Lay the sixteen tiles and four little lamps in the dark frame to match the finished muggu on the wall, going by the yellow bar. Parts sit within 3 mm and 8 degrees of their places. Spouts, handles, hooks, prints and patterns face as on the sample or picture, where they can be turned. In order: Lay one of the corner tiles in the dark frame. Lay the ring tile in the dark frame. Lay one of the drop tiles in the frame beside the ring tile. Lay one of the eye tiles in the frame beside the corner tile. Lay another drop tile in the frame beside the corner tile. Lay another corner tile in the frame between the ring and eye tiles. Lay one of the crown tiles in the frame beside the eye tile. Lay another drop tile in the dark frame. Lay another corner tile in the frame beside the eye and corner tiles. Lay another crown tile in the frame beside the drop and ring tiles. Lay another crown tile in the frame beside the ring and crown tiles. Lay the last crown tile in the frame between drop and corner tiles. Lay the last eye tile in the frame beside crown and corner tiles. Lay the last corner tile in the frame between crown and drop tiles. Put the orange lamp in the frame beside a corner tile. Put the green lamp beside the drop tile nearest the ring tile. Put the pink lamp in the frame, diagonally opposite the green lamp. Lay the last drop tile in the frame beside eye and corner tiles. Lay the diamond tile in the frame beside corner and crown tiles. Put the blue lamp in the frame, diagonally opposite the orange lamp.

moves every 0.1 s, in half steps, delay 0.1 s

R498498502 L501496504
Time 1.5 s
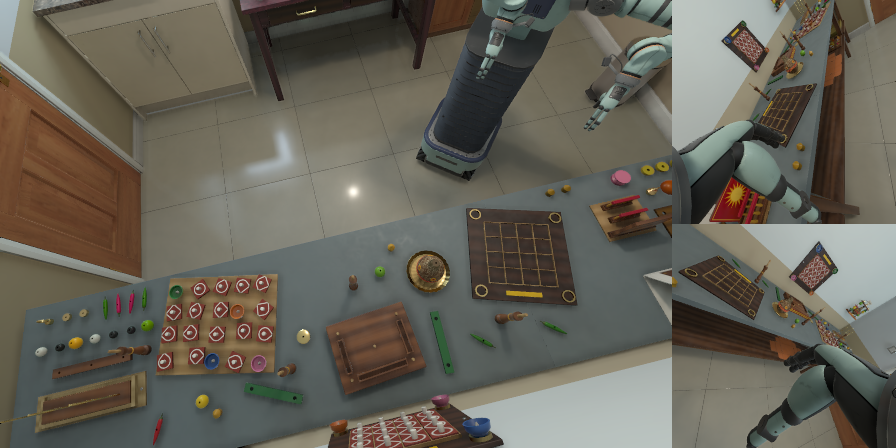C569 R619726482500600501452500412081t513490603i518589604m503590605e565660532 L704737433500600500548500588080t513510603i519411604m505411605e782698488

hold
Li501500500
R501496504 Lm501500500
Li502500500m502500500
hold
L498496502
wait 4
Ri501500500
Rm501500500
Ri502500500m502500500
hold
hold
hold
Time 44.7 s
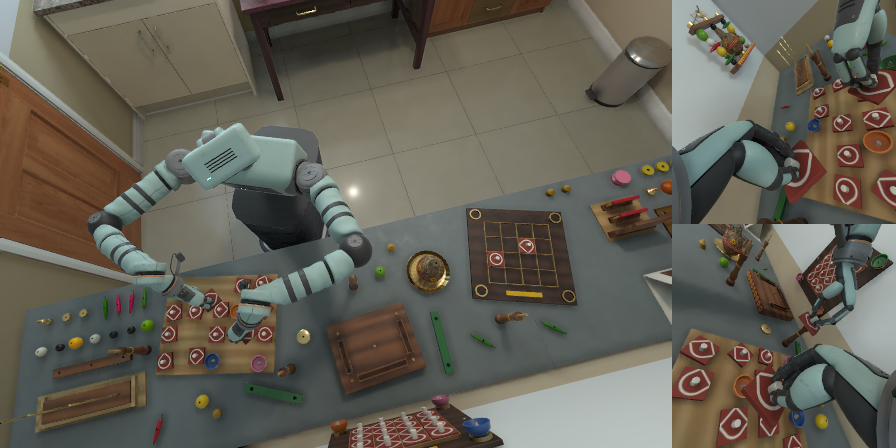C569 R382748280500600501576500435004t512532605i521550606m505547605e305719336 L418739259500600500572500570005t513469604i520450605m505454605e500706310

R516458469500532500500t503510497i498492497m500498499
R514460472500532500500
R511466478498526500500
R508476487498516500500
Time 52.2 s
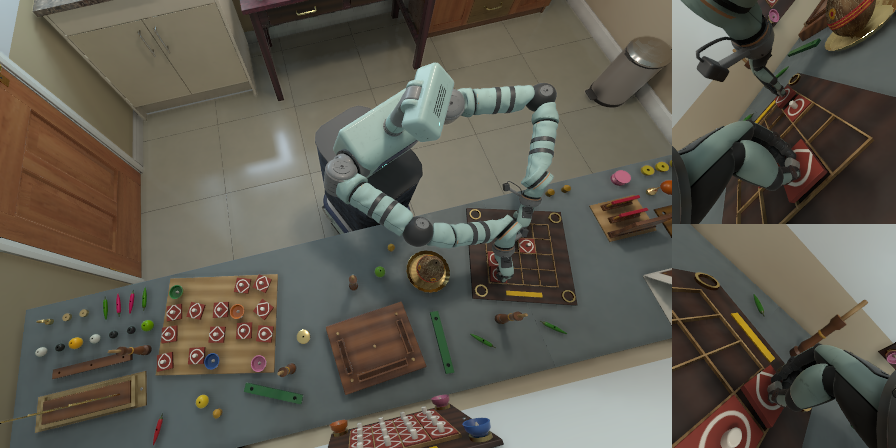C569 R625784308506600496510495401005t513532605i521551606m506547605e545727330 L643784351500600496507504600005t514469604i520450605m506453605e657725447

R495500505496490501500 L498502500500500502500
R494502503498490500500 L498508500
R496502501498494500500 L498510502
R496506501 L498508502
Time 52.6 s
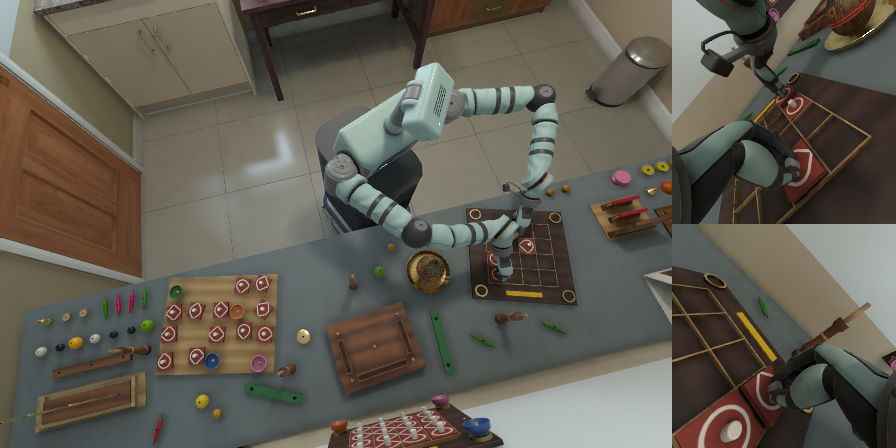C569 R624785309506600494516493402005t513532605i521551606m506547605e543727328 L644786351498600496507504600005t514469604i520450605m506453605e657726446

R496510503
hold
R496502501t501507498i498492497
Rt501508498i498491497
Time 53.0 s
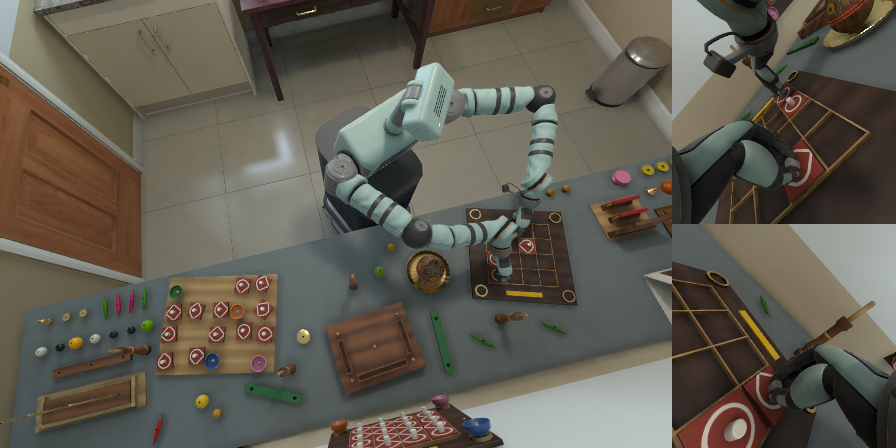C569 R625787309506600494517493402004t514532605i521551607m506547605e544728328 L644787351498600496507504600005t514469604i520450605m506453605e657726446

Rt501509497
Rt501508497
hold
hold
R496494501
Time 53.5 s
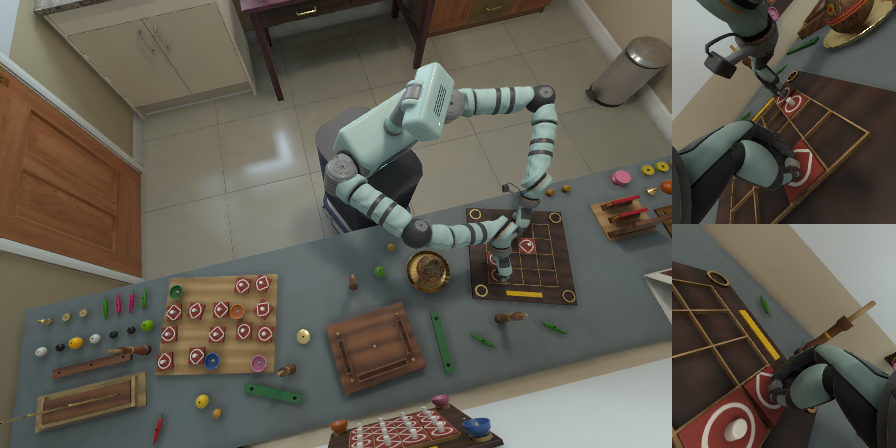C569 R624787309506600494517493402004t513533605i521551606m506547605e544728328 L644787351498600496507504600005t514469604i520450605m506453605e657726446

R496490501
R496490501 L496496501
Rt501507498 Lm500501500
R496498503
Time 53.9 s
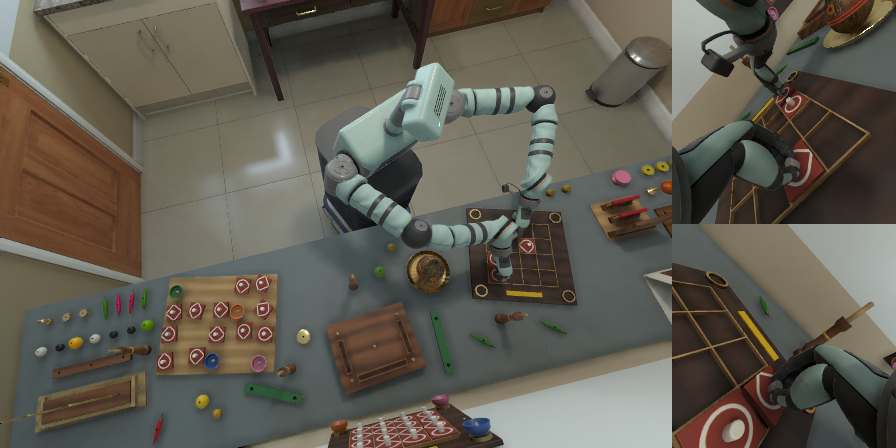C569 R624786309506600494516493402004t513532605i521551606m506547605e544728328 L644787351499600496507504600005t514469604i520450605m506453605e657726446

R498502502
R498502500
R496500501
R496498501500498500500
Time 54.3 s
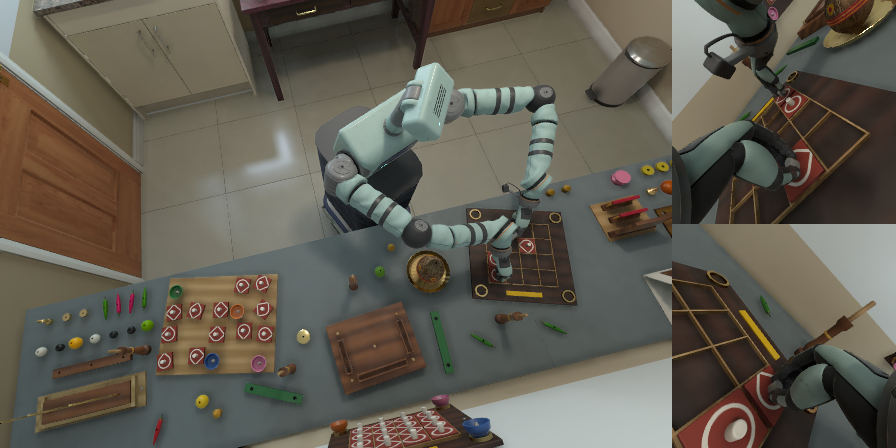C569 R625787309506600494516493402004t513532605i521551606m506547605e544728328 L644787351498600496507504600005t514469604i520450605m506453605e657726446

hold
hold
R496498501t501506499i498493498 L496498501t501495499i499505499
R496500501t500502500i499498500 Lt500498500i500502500m500501500
